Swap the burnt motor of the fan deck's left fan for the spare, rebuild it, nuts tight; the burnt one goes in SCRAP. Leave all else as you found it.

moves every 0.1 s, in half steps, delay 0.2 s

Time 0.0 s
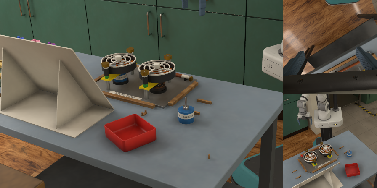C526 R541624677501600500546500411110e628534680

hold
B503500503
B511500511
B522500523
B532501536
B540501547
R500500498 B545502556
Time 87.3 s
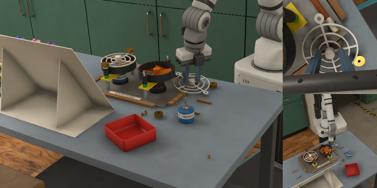C526 R532666610493599514592501540036e586538637

hold
hold
hold
hold
hold
hold
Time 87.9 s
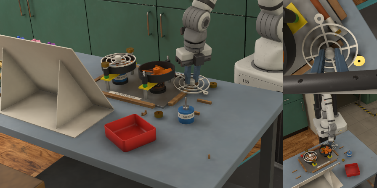C526 R532666610493599514592501540020e586538637

R503484496
R508470491500502500500
R524464482498506500500
R542468472496512497500
R566476458493520496500
R584486449489528496500
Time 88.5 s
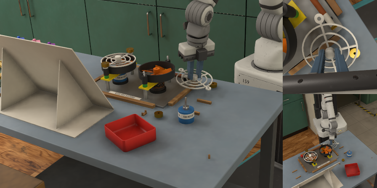C526 R536660608494599513593501537020e591537639

R591496445487530495500
R591508443487530495500
R584524448487530495500
R570538457486528497500
R546546473492518498500
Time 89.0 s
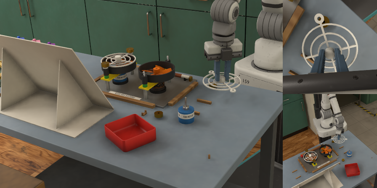C526 R560660592499600504600501510020e601535641

R523548486
R507540493
R502526498
R500512500
R500506500498500500511
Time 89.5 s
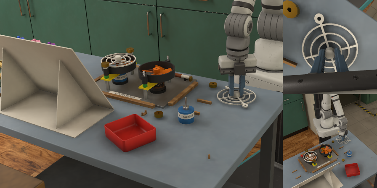C526 R566670588500600500600500502020e598536635

hold
R500504500500500500500
hold
hold
hold
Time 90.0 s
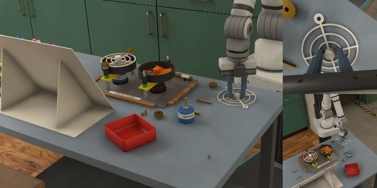C526 R566671588500600500600500502031e597537633

R498486502500498500500
R495470503
R486462507500494500500
R471462514500488500500
R450458525500486500500
R434452532500486500489
